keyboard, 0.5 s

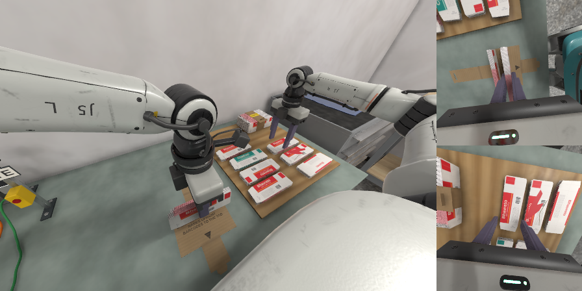R 263 389 502, 0 100 0, 51 0 -86, 65. L -41 348 179, 0 100 0, 45 0 -89, 14. Base. Camera 1315, 0 64 77, 100 0 0

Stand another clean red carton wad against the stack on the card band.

R> d1 f6 w1 L> f10 x4
